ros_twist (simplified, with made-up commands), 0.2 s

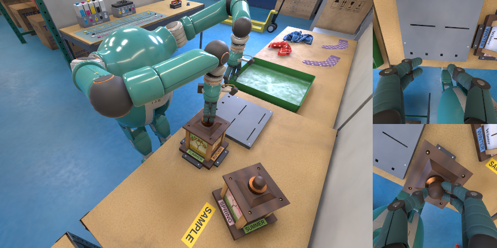R 429 -36 189, 0 0 -100, 55 -84 0, 22, tips 0 -19 145, 12 20 146, -12 19 146. L 372 242 176, 0 -1 -100, 1 -100 1, 49, tips 0 34 145, 12 -33 146, -12 -33 147. Base. Camera 658 -465 647, -42 54 -73, 79 62 1

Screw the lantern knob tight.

right_twist: {linear: {x: 0.006, y: 0.004, z: 0.001}, angular: {x: 0.00, y: 0.00, z: -2.22}}
right_gripper: {position: 0.007}
right_thumb: {thumb_x: 0.000, thumb_y: 0.000, thumb_z: 0.000}
right_index: {index_x: 0.000, index_y: 0.000, index_z: 0.000}
right_middle: {middle_x: 0.000, middle_y: 0.000, middle_z: 0.000}
left_twist: {linear: {x: 0.000, y: 0.000, z: 0.000}, angular: {x: 0.00, y: 0.00, z: 0.00}}
left_gripper: {position: 0.050}
left_thumb: {thumb_x: 0.000, thumb_y: 0.000, thumb_z: 0.000}
left_index: {index_x: 0.000, index_y: 0.000, index_z: 0.000}
left_middle: {middle_x: 0.000, middle_y: 0.000, middle_z: 0.000}
cmd_vel: {linear: {x: 0.000, y: 0.000}, angular: {z: 0.00}}
